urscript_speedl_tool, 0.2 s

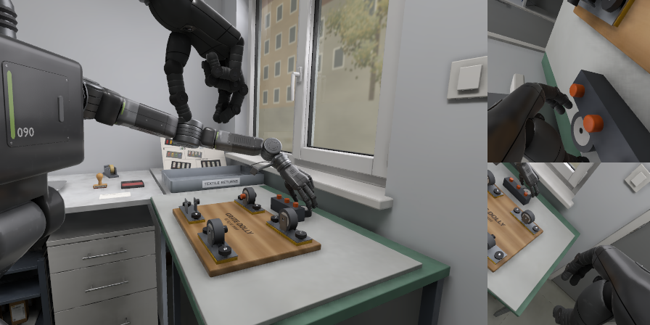R -52 -12 345, 0 100 0, 81 0 58, 37, tips 15 21 124, 24 72 125, 6 73 125, -10 40 66, -22 39 59. L 215 278 882, 42 89 20, -43 0 90, 72, tips 15 -3 125, 23 -90 125, 6 -90 126, -10 -40 66, -22 -39 59. Base. Camera 335, 0 15 99, 100 -2 0

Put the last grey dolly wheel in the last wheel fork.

speedl(in_tool([0.000, 0.000, 0.000, 0.00, 0.00, 0.00]), a=5) # right
rq_move(157) # right
set_thumb([0.000, 0.000, 0.000]) # right
set_index([0.000, 0.000, 0.000]) # right
set_middle([0.000, 0.000, 0.000]) # right
set_ring([0.000, 0.000, 0.000]) # right
set_little([0.000, 0.000, 0.000]) # right
speedl(in_tool([0.038, 0.001, 0.074, 0.00, 0.00, 0.00]), a=5) # left
rq_move(65) # left
set_thumb([0.000, 0.000, 0.000]) # left
set_index([0.000, 0.000, 0.000]) # left
set_middle([0.000, 0.000, 0.000]) # left
set_ring([0.000, 0.000, 0.000]) # left
set_little([0.000, 0.000, 0.000]) # left
set_base([0.000, 0.000, 0.00])
